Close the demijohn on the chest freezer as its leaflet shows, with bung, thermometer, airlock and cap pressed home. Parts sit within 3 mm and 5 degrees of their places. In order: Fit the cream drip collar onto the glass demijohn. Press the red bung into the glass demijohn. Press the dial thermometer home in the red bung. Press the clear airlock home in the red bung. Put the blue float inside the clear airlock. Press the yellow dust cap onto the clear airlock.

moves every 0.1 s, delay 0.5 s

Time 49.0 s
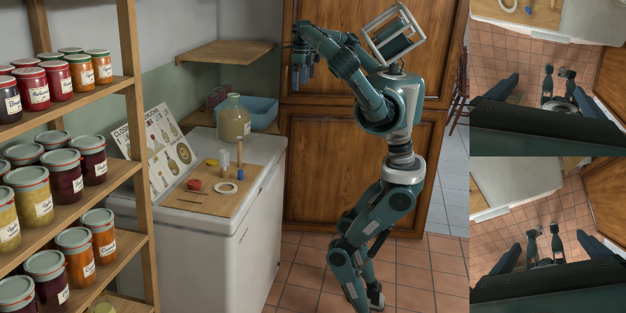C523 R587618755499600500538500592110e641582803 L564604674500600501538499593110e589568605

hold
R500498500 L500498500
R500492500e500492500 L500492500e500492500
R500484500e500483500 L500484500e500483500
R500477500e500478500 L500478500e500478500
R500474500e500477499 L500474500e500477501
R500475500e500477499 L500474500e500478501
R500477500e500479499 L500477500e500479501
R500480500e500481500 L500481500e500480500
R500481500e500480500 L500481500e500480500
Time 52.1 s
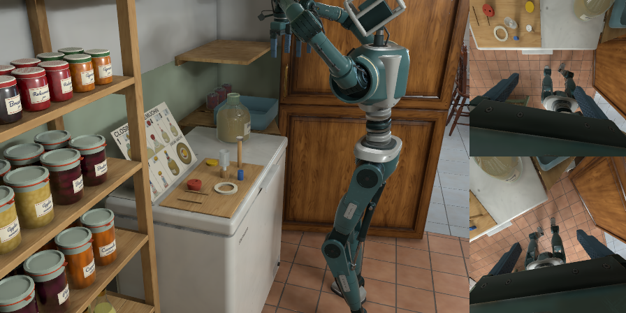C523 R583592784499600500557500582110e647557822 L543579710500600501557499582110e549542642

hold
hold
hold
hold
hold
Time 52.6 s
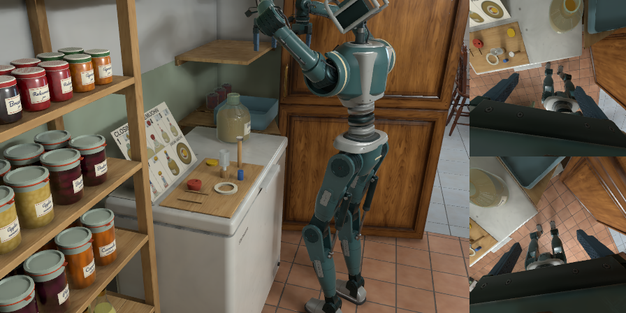C523 R584592803500600500568500573110e651557830 L534579735500600501567499574110e534542662

hold
hold
L498502500
L493505500502498498500
L488510500503496497500e490514495
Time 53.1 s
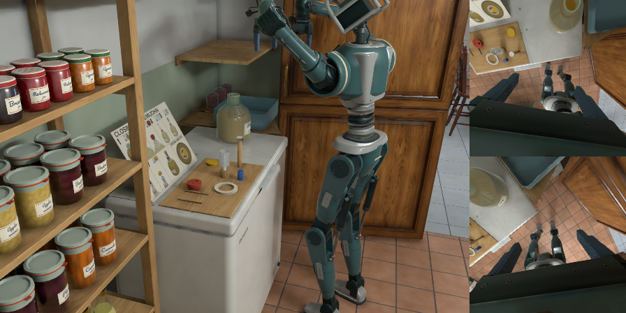C523 R584592802499600500568500574110e651557829 L535579734500600501567499574110e534542661

L482515499504494496500e485520493
L476520497505491495500e483526489
L471525495506489493500e483532485
L467531492506486493500e484537482
L464537488506483493500e487541478
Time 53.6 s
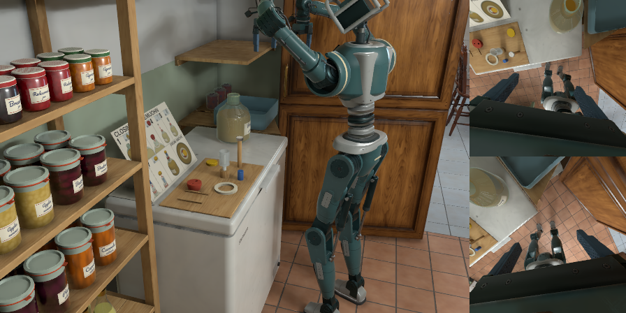C523 R584592802499600500568500574110e651557829 L534580734501600502566498575110e534543660

L462543482506481492500e491545474
L461550475505479492500e496547470
L461554467503476494500e503546467
L463557457501474495500e511544464
L467559448499473495500e518540462
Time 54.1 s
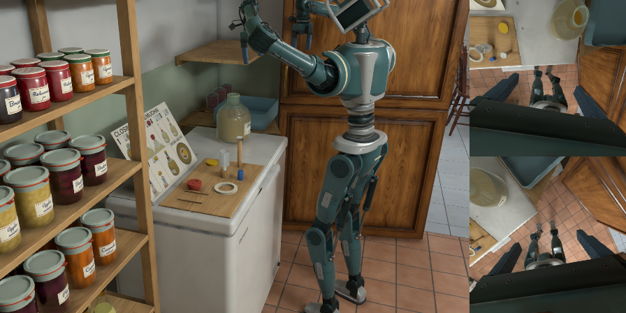C523 R584592802499600500568500574110e651557829 L518594731511598514547482586110e523563651

L473558440497472496500
L479556433494472497500
L486551428492473499500
L492545425491475500500e535513468
L498537424490477500500e536504473
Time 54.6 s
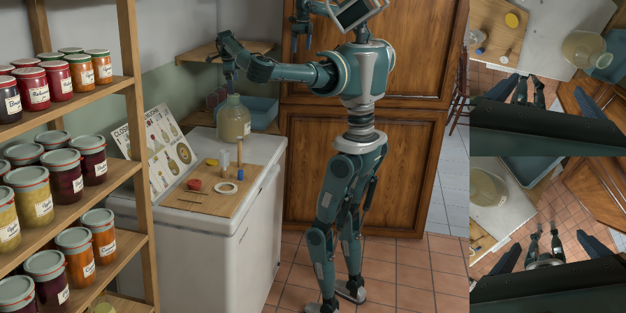C523 R584592802499600500568500574110e651557829 L499620716515595526508473596110e525583637

L502529427489479501500e534499476
L505522433489482502500e532497480
L507514442490485502500e527496485
L508509453492488501500e521494489
L507506465493492501500e515494493
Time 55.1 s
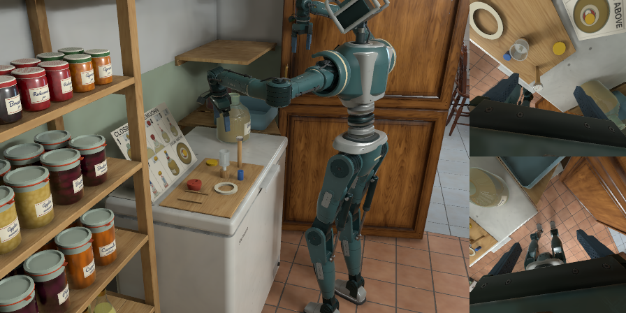C523 R584592802499600500568500574110e651556830 L489651674507598520454486588110e545597615

L504503478495495501500
L502501491
hold
L500500500
hold
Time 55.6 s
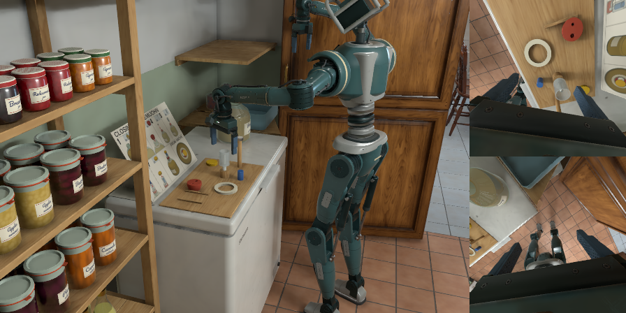C523 R584592802499600500568500574110e651557829 L492660642501600503431498572110e559595607

hold
L500504500
L500512500
L500523500
L500534500
L500539500
L500539500
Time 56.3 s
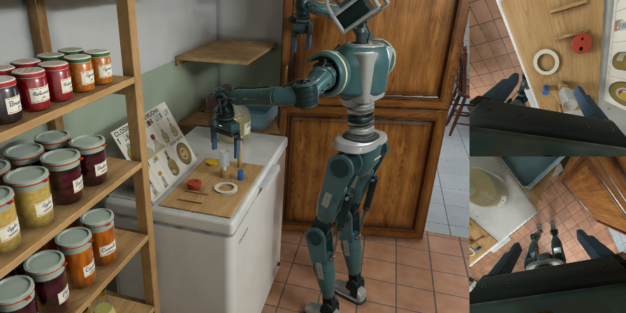C523 R584592802499600500568500574110e651557829 L493661638500600500429500570110e560594607

L500532500
L500522500
L500512499
L500505499
hold
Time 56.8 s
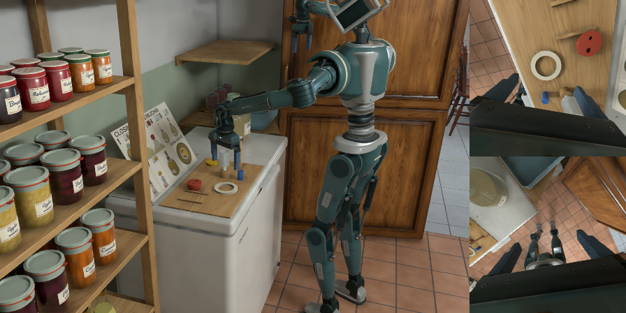C523 R584592802499600500568500574110e651557829 L493677638500600500429500570110e555594609

hold
L500501500
L501507498e499503501
L501514496e497504503
L500519496e494502504
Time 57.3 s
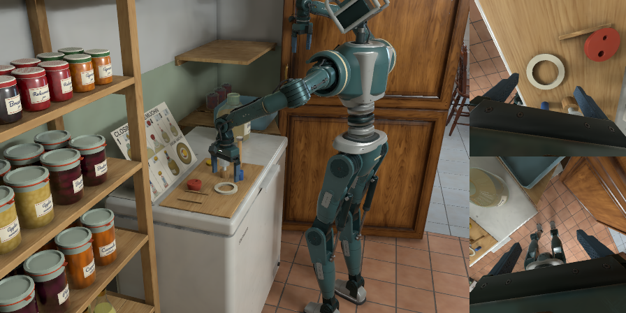C523 R584592802499600500568500574110e651557829 L493686638500600500429500570110e552594610

L500522496e491502506
L501520498
L500514499
L500507500
L500502500
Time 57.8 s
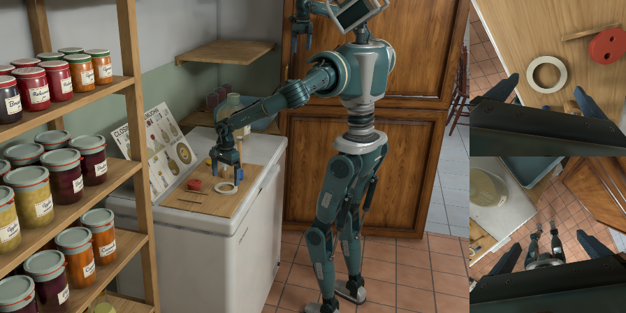C523 R584592802499600500568500574110e651557829 L493691636500600500429500570110e550595611

hold
hold
L500500500500500500475
hold
hold
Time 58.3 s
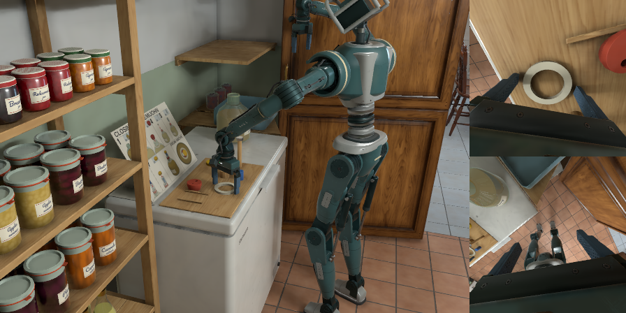C523 R584592802499600500568500574110e651557829 L493698636500600500429500570110e547596614

hold
hold
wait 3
L500500500500500500493
hold
hold
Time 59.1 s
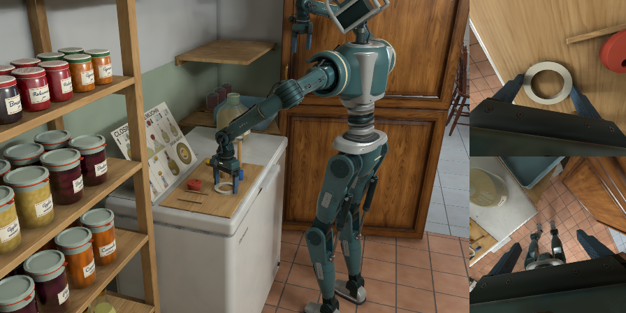C523 R584592802499600500568500574110e651557829 L493698636500600500429500570091e547596613

L500491500
L500479500500501500500
L500466500500503500500
L500456502500504500500
L500450506500504500500
L501449510500505500500e514500493
L502451517499505499500e508502495
L502454525500505499500
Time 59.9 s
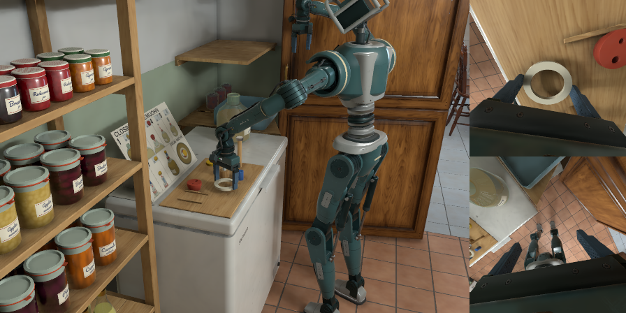C523 R584592802500600500568500574110e651557829 L493689636500600500430500572091e552595611

L503459533500506499500
L504465540500506500500
L504473546500505500500
L504480549500505499500
L504486551500505499500
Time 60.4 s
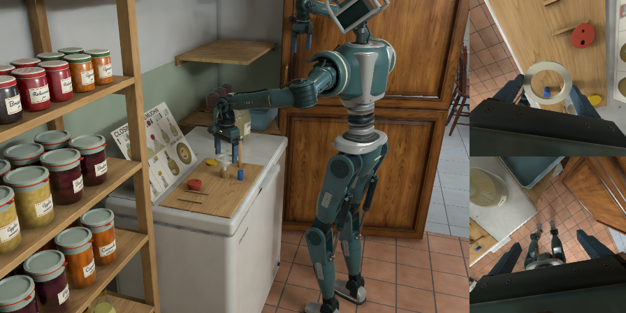C523 R584592802500600500568500574110e651557829 L494662643500600500437500577091e558594608

L505490552500504500500
L505492553500504500500
L505492553501505500500
L505493553501504500500
L505493552500504500500
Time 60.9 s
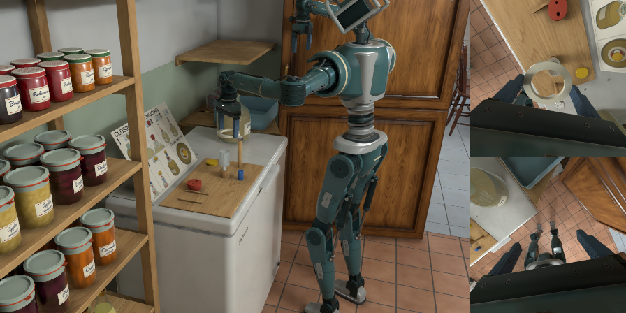C523 R584592802500600500568500574110e651557829 L496648668500600499445501583091e547594614

L504492552500504500500
Re500500500 L504492553501504500500e472495540
L505493553501504500500
L505492552500504500500
L505493552500504500500
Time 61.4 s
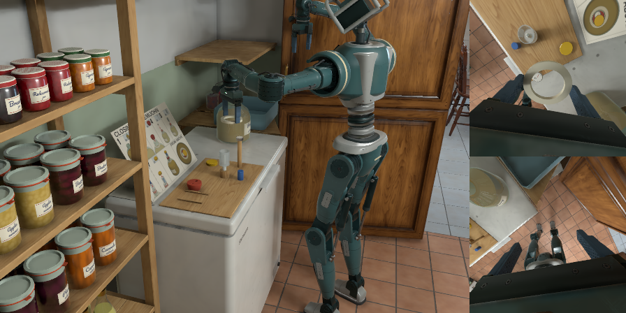C523 R584592802499600500568500574110e651557829 L499644697500600499452501587091e529594630

L504493553501505501500
L504493553501505501500
L505492553500504500500
L505492553500504500500e495494552
L504492553501504500500e499492552
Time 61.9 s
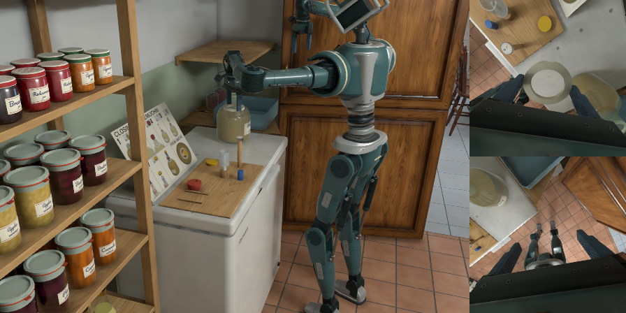C523 R584592802499600500568500574110e651557829 L501640723501600499458501591091e518592648

L504493553501504500500e503493551
L505493552500504501500
L505493550500504501500
L504494546501504500500
L502498534501503500500
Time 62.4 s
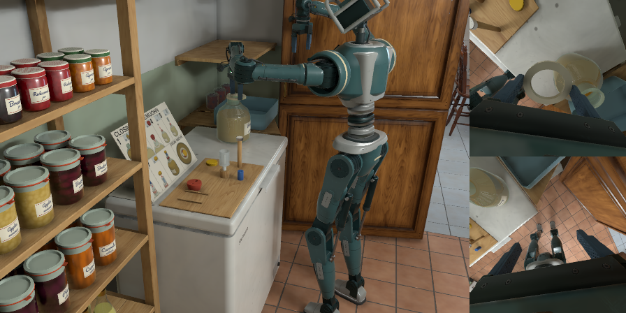C523 R584592802499600500568500574110e651557829 L503636756501600499466501594091e512589682

L501502520
L500503508
hold
L499500500
hold
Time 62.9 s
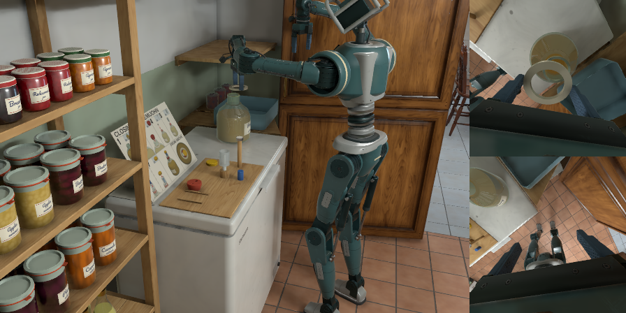C523 R584592802499600500568500574110e651557829 L506633781501600499472501596091e518587708

L499500500
L497503498
L493507496
L491509495
L490509495
L491509495
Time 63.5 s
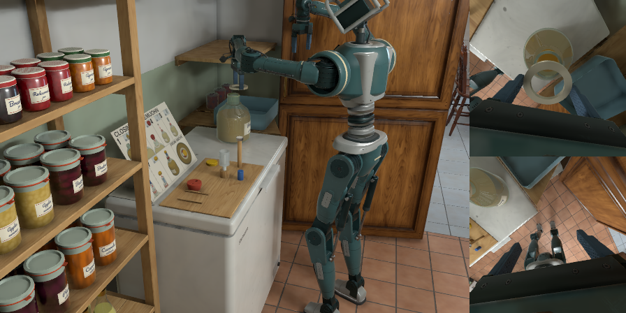C523 R584592802499600500568500574110e651557829 L506634783500600500473501596091e519588710

L491509496
L494509497
L497509498
L499508499
L500506500
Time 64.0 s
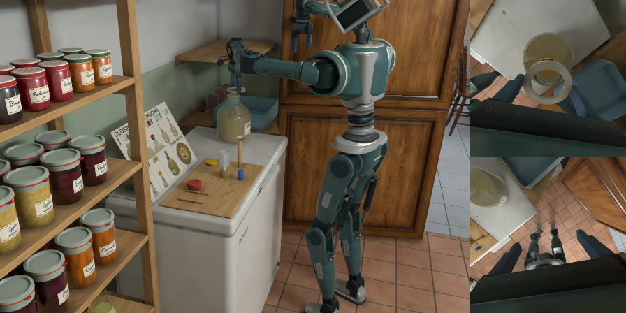C523 R584592802499600500568500574110e651557829 L502637781500600499473501596091e518590708

L500503500
L500501500
hold
hold
L500506500
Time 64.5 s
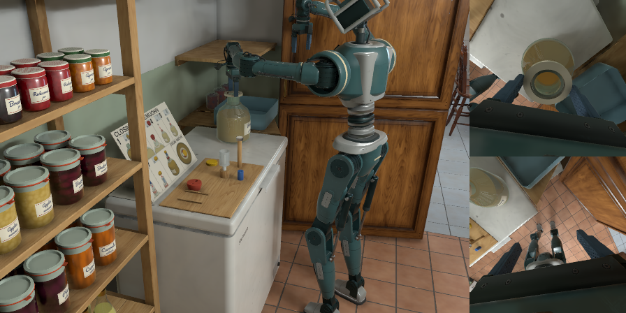C523 R584592802499600500568500574110e651557829 L499642779500600499473501596091e517592707

L500512500e500502499
L500515500
L500516500
L500516500
L500513500
hold
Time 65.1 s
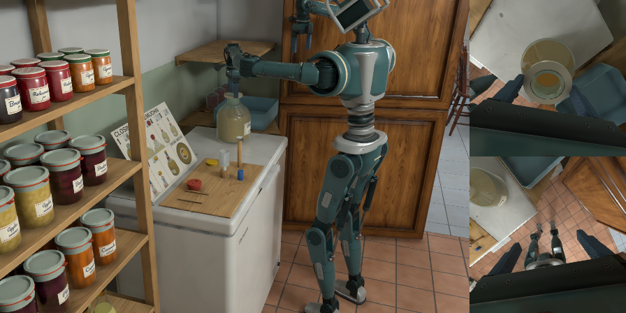C523 R584592802499600500568500574110e651557829 L499645779500600499473501596091e517593707

L500502500
hold
hold
L500500500500500500519
hold
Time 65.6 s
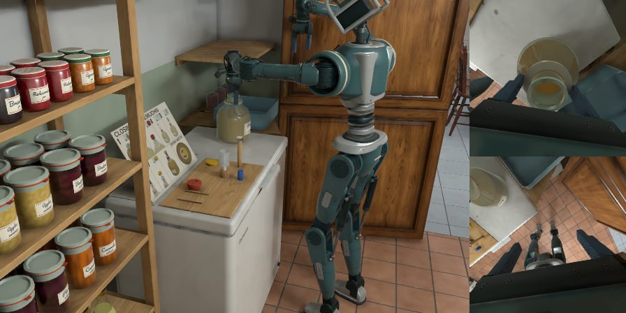C523 R584592802499600500568500574110e651557829 L499652779500600499473501596091e517596707

hold
hold
hold
hold
L500492500500500500472
L500482500
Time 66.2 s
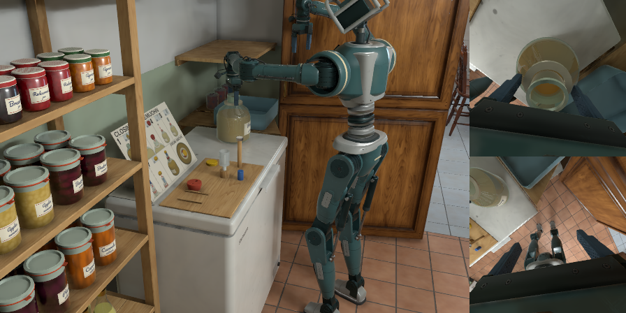C523 R584592802499600500568500574110e651557829 L499652779500600500473500596108e517596707

L500474500
L500470499
L498469493500501500500
L495471484500502500500
L492486469e491492471
L488501456500501500500e489497456
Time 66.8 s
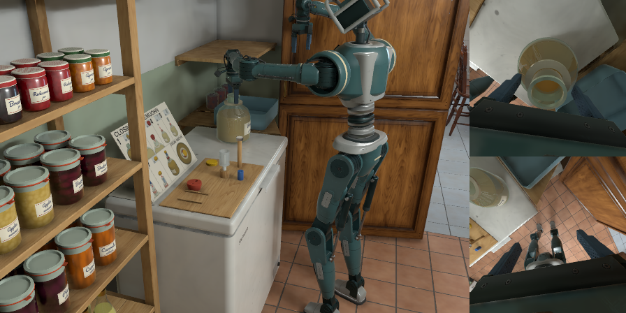C523 R584592802499600500568500574110e651557829 L499647779500600500473500596091e517593707

L487509451500502500500
L487509451
L487509451
L487508451500501499500
L487509451500502499500
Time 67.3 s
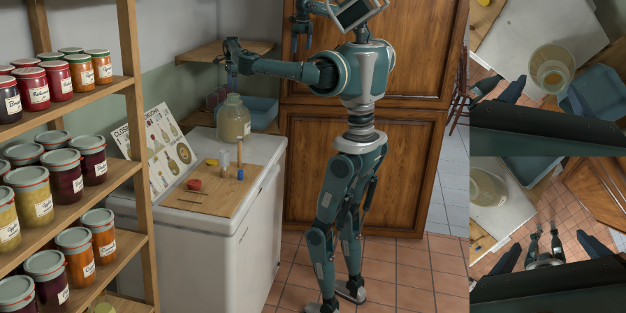C523 R584592802499600500568500574110e651557829 L498635772500600500474500597082e515588700

L487509451499502500500
L487508451499502500500
L487508451e510501461
L487509451500501500500e512501462
L487509451500501500500e514501464
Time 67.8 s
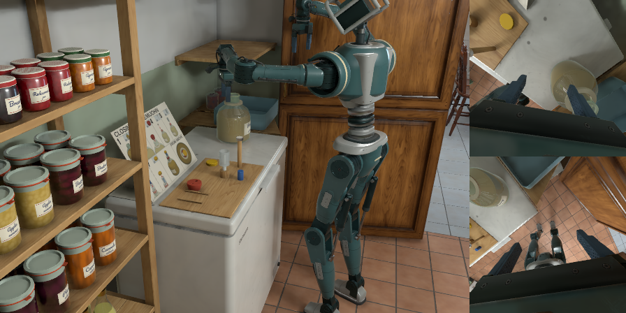C523 R584592802499600500568500574110e651557829 L490640742500600501477499597082e512592669

L487509451500502500500
L487509451
L487509451499501500500
L487508451499501500500
L487508452500502500500
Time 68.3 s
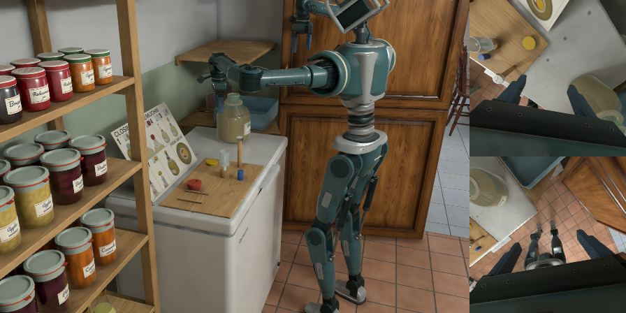C523 R584592802499600500568500574110e651557829 L483645715500600500480500598082e518593647

L487509451
L487509451500501500500
L487508451500501500500
L486508452500502500500
L487509452
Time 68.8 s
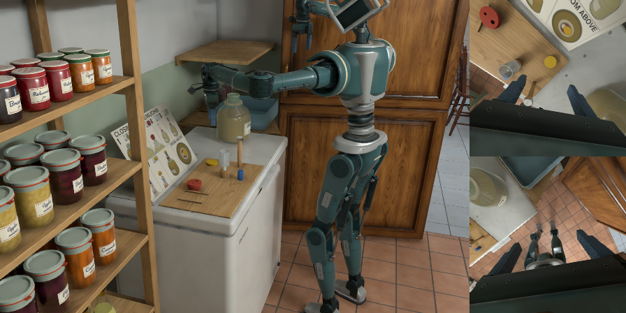C523 R584592802499600500568500574110e651557829 L476649688500600500483500599082e527594632

L487512452499501500500
L488517454500501500500
L489526460500502501500
L491535466
L494541478500501500500
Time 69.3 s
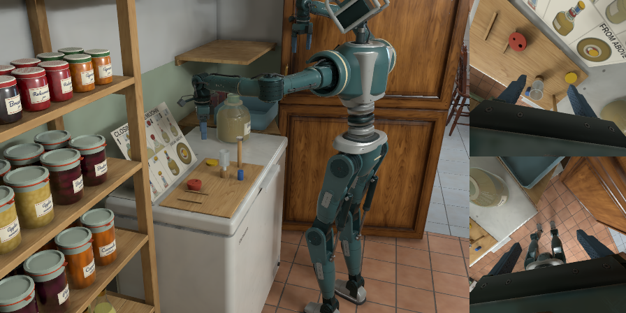C523 R584592802499600500568500574110e651557829 L468654661500600500486500599082e534594624

L497542487500501500500
L498533495
L499522498
L500511500
hold
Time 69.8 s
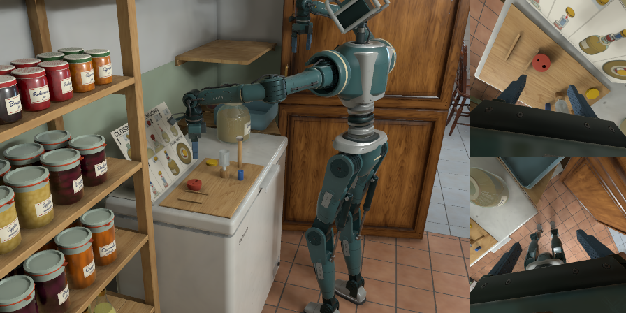C523 R584592802499600500568500574110e651556829 L463668639500600500489500599082e533595625

hold
hold
L500507499
L500515498
L500521498
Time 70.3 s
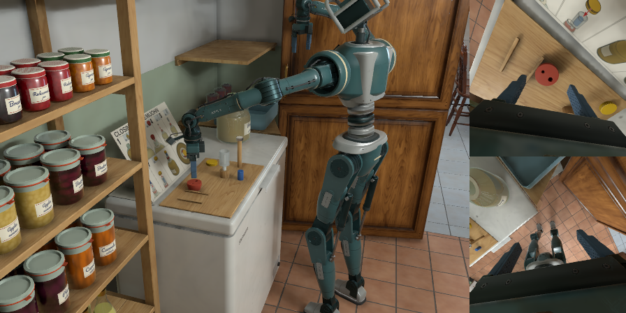C523 R584592802499600500568500574110e651556829 L462681637500600500490500599082e531598628

L500522499
L500519499
L500514499
L500508500
hold
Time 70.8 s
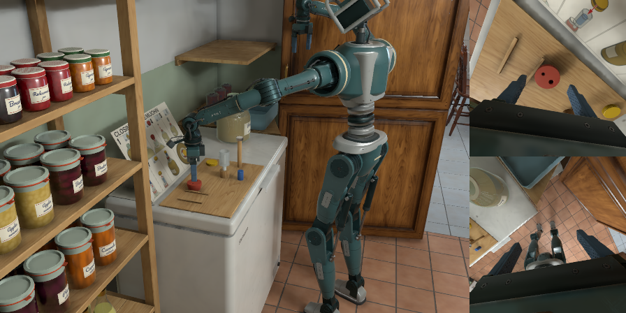C523 R584592802499600500568500574110e651556829 L462686636500600500490500599082e529599629

hold
hold
L500500500500500500468
hold
hold
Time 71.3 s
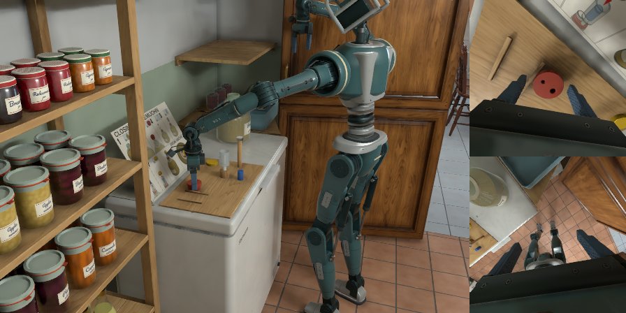C523 R584592802499600500568500574110e651556829 L462693636500600500490500599082e528602632

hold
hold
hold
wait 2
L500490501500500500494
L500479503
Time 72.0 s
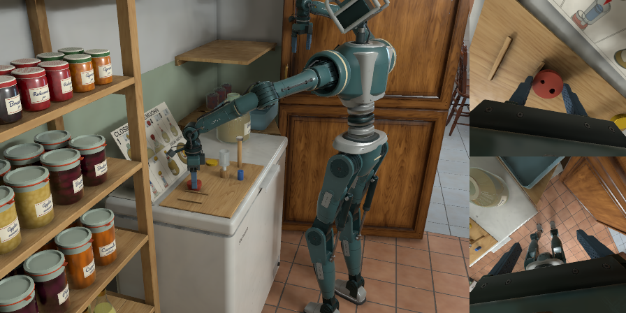C523 R584592802499600500568500574110e651556829 L462693636500600500490500599056e528602632

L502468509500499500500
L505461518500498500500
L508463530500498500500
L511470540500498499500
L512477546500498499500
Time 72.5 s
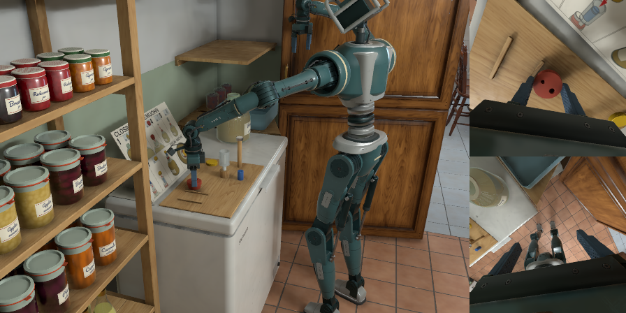C523 R584592802500600500568500574110e651557829 L462690637500600500490500599054e528601631

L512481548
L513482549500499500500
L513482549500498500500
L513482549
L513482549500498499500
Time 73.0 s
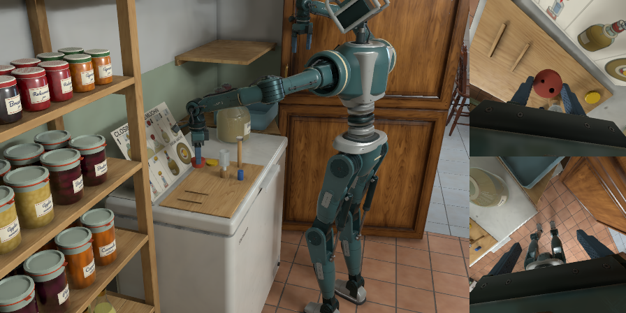C523 R584592802500600500568500574110e651556829 L467671654500600499486500599054e533596626

L513482549
L513482549500498500500e485499520
L513482549e485497522
L513481548501499500500
L513482548500498499500
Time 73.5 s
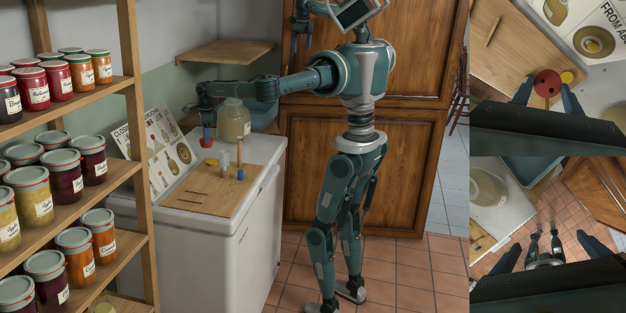C523 R584592802500600500568500574110e651556829 L473662678500600499483501599053e530596629

L513482549500498500500
L513482549500498500500
L513482549
L513482549500499500500e488493538
L513482548501498500500
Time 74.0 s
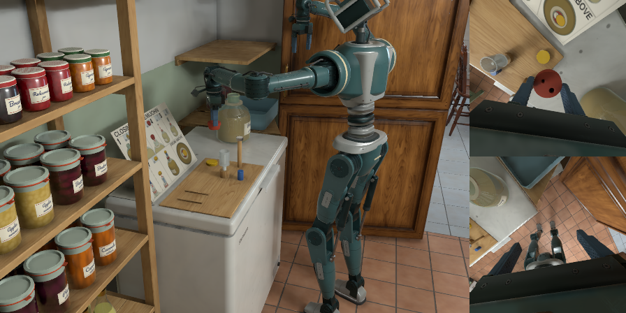C523 R584592802500600500568500574110e651556829 L481651708500600499479501598053e520596644

L513481549501498500500
L513482549500498500500
L513482549
L513482548500499501500
L513481549501498501500e505486546
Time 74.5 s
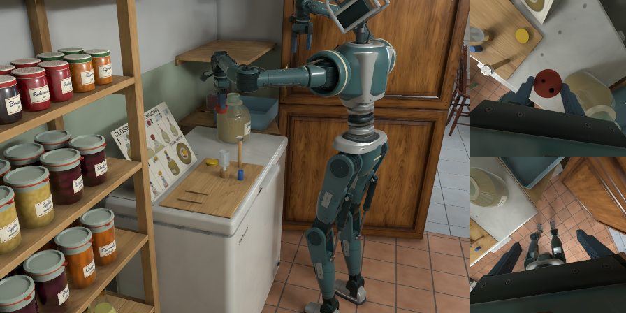C523 R584592802500600500568500574110e651557829 L488641735500600500476500597053e513594665

L513482548501498500500
L512486546500498500500
L511492543
L507503528
L503512511
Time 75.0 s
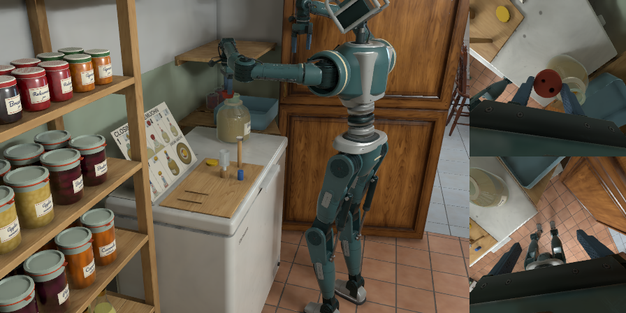C523 R584592802500600500568500574110e651557829 L495631762500600500473500596053e513589691

L500511502
hold
L500500500
hold
L500501499500499500500
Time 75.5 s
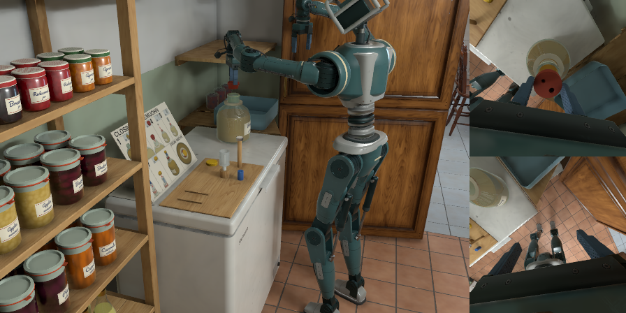C523 R584592802499600500568500574110e651557829 L500630780500600499471501596053e518587708

L500506499500498500500
L500511499500497500500
L500513500
L500512500500499500500
L500509499500499500500
